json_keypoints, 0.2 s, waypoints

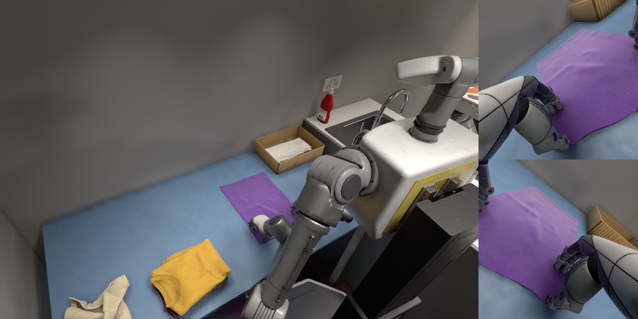R 335 38 19, 3 0 -100, 99 11 3, 45, tips 14 20 134, 25 81 135, 6 82 135, -12 82 131. L 319 247 20, 4 0 -100, -99 -11 -4, 45, tips 14 -20 134, 25 -81 135, 7 -82 135, -12 -82 132. Base. Camera -290 675 1081, 68 -33 -66, -39 -92 5
{"right": {"points": [331.4, 37.9, 139.3, 302.6, 34.7, 18.4, 367.3, 41.6, 20.3], "thumb": [13.6, 20.3, 134.4], "index": [24.7, 81.5, 135.5], "middle": [6.1, 81.8, 135.4], "ring": [-11.7, 81.8, 131.4]}, "left": {"points": [314.3, 247.2, 140.2, 286.1, 243.6, 19.1, 351.1, 250.8, 21.4], "thumb": [13.5, -19.8, 134.2], "index": [24.6, -81.2, 135.2], "middle": [6.8, -81.7, 135.2], "ring": [-11.5, -82.2, 131.6]}, "base": [0.0, 0.0, 0.000]}

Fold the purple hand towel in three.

{"right": {"points": [331.6, 37.8, 138.1, 302.9, 34.7, 17.2, 367.6, 41.6, 19.2], "thumb": [13.7, 20.1, 134.4], "index": [24.7, 81.6, 135.5], "middle": [6.3, 81.7, 135.4], "ring": [-11.7, 81.9, 131.4]}, "left": {"points": [314.6, 247.2, 138.8, 286.4, 243.5, 17.8, 351.5, 250.8, 20.1], "thumb": [13.7, -19.7, 134.2], "index": [24.5, -80.5, 135.2], "ring": [-11.5, -82.3, 131.5]}}
